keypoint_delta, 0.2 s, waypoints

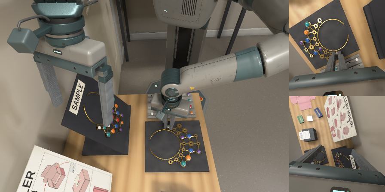R -160 345 237, -10 97 -22, -92 0 40, 128. L 64 677 374, 1 100 0, -95 1 33, 11. Base. Camera 697, -4 79 62, 100 5 0

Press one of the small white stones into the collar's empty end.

R500500500 L500503500511500497490500504 B500500500
